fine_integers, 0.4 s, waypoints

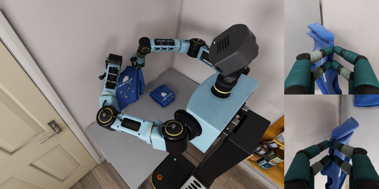R 630 -72 454, 42 -2 -91, -91 4 -42, 0, tips 19 -10 129, 19 6 128, -19 7 128, -19 -8 129. L 633 139 455, 42 -1 -91, 91 -4 42, 0, tips 19 11 129, 19 -4 126, -19 -6 128, -19 7 129. Base. Camera -25 480 1146, 48 -44 -76, -69 -72 -2
62954,-7187,45409,-19447,20290,-4394,0,1883,-958,12897,1857,579,12758,-1857,743,12789,-1857,-810,12851,63316,13880,45472,20239,19371,4279,0,1851,1092,12925,1857,-433,12646,-1857,-642,12848,-1857,711,12872,0,0,0

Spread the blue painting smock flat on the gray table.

64552,-6920,42510,-19487,20150,-4374,0,1854,722,12065,1857,-1690,11357,-1857,-1575,11372,-1857,1703,11303,64598,14154,42551,20111,19419,4298,0,1835,-622,12053,1857,1666,11347,-1857,1819,11315,-1857,-1674,11380,-60,2,0
